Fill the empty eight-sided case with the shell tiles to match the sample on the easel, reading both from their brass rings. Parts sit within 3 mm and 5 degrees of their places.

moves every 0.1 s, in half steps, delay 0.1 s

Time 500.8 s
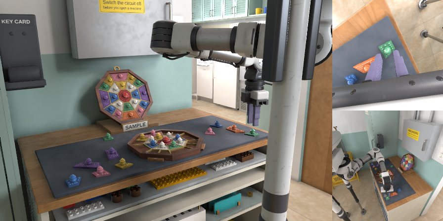C514 R579579502500600500524500403026e501498461

R502536499
R500530500
R500518500
hold
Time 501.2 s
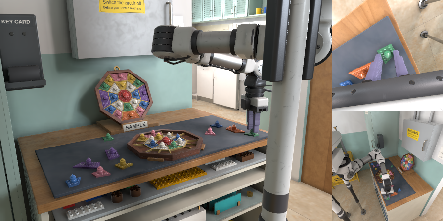C514 R579585501499600499525499403026e502501463

hold
R500500500502500499475
hold
R500500500500500500500
hold
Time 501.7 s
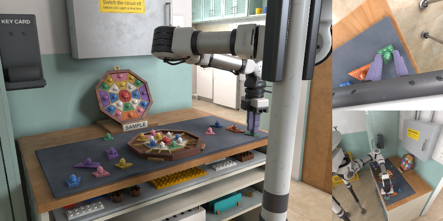C514 R580585501500600499525499403017e502502462

hold
hold
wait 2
R500484500
R497466499
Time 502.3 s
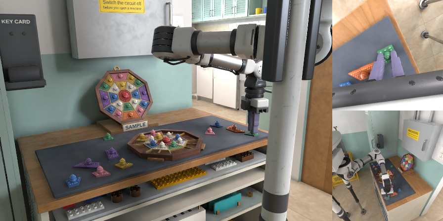C514 R580584501500600499525499403016e502501462

R490452498500498500500
R479452496500494500500
R452458491500490500500
R423464484500484500500e468478414
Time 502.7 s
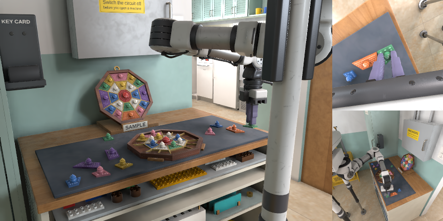C514 R575575501500600499528499404016e499495456

R393474478500476500500
R377484475500472500500
R369492473500470500500
R368494474498470501500
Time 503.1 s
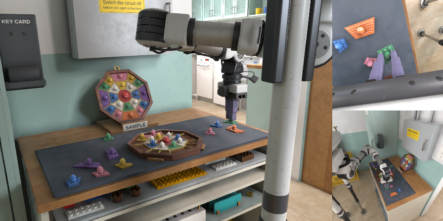C514 R548570495500600500548499412016e492491430

R367496472498470501500
R368496474501472502500
R368500474501470502500
R366502475501470502500
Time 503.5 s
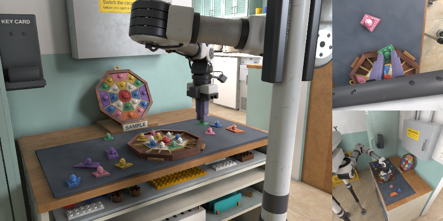C514 R521570490500600499565499424016e492489409

R366504475500470500500e509508437
R368504474500472500500e508510446
R368506474501470502500e508508464
R370510475499470503500e505510476
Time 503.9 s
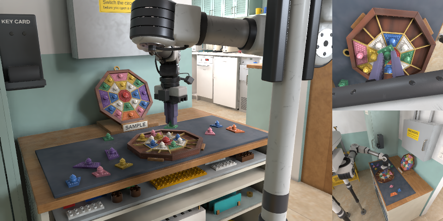C514 R497571485501600500578499437016e494491397

R385510478499474503500
R406510481501480502500
R435516488501486502500
R464524492500492500500
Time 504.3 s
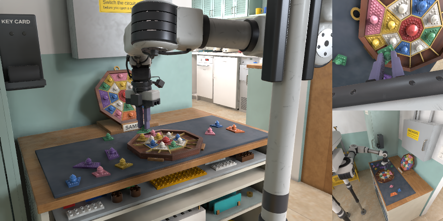C514 R476574481500600499587500451016e494493395

R486530498
R496530500
R500520500
hold
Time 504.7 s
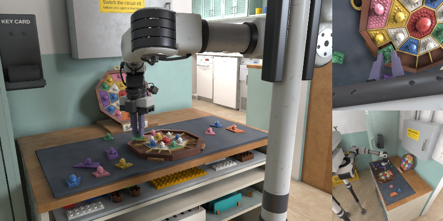C514 R475579481500600499587500451016e494496396

hold
hold
R501502502
R501506502501498502500
R501512502
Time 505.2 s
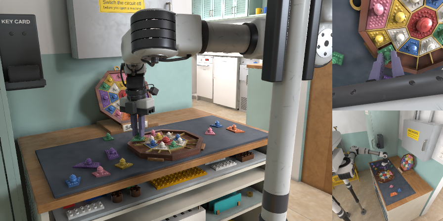C514 R475580481500600499587500451016e494497396

R502514499
R502514499
R500512500
R500508500
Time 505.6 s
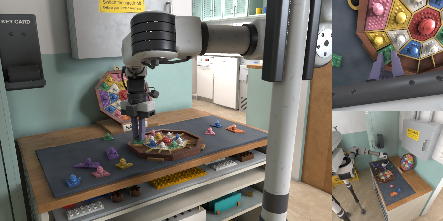C514 R475583481499600500588500452016e494498396

hold
R500500500
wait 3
R500502500500500500510
hold
hold
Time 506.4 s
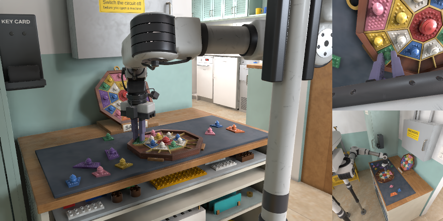C514 R475583481499600500588500452016e494498396

hold
hold
hold
R500482500
R500466500
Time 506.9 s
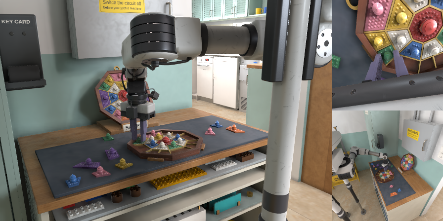C514 R475582481499600500588500452026e494498396

R496456495500504500500
R489460490499508498500
R473472475500518500500
R458486460500528500500
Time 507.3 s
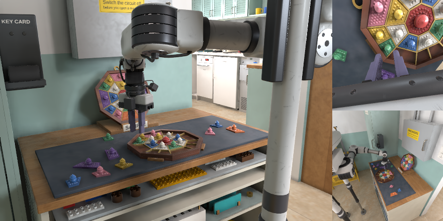C514 R473574479499600499584500446026e495493394

R440496446500538500500
R433498440500542500500
R437504443500540500500
R447506451500534500500
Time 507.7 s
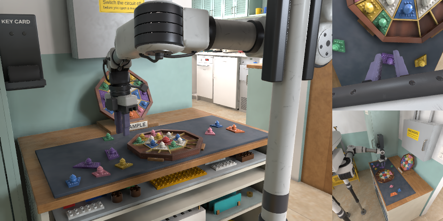C514 R459574466500600500564500424026e497494387

R465508465500524500500
R480510480500514500500
R492520493
R497526499
